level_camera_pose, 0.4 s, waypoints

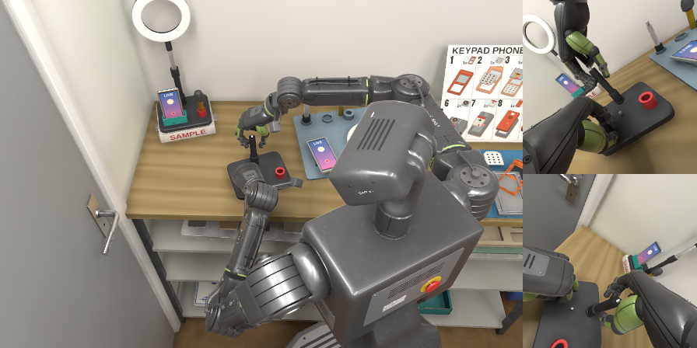R -74 1036 938, 1 100 0, -98 1 21, 26, tips 15 26 125, 23 67 125, 6 67 125, -10 39 64, -22 40 58. L -83 1116 846, -10 95 28, 31 30 -90, 2, tips 15 -40 124, 24 -56 125, 6 -56 125, -10 -40 66, -22 -39 60. Base. Camera 1148, -4 78 62, 100 5 0
R482759485501600500402501521026t500500500i500500500m500500500r500500500l500500500 L479779462490595528531530410002t500500500i500500500m500500500r500500500l500500500 B500500500

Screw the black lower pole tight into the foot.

R482759485500600499409500458024t500503500i500498500m500497500r500501502l501500502 L479783461490596526531528409022t504520504
